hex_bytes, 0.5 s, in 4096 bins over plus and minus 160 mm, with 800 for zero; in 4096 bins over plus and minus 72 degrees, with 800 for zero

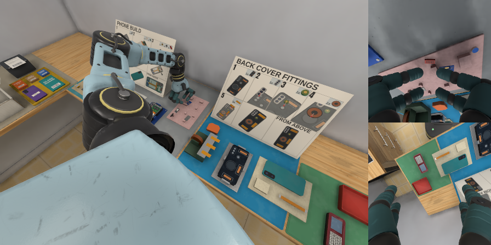R 504 292 48, 0 100 0, -53 0 85, 112, tips 19 -66 131, 19 66 131, -19 66 131, -19 -66 131. L -6 595 544, 16 96 -25, 84 0 54, 18, tips 19 17 109, 19 -17 110, -19 -17 109, -19 17 109. Base. Head 58 55. Camera 624, 0 82 57, 100 0 0

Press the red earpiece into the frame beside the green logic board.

80080080080080080000080080080080080080080080080080080080081A80485D804802807D60800800800800800800800800800800800800800800800800800
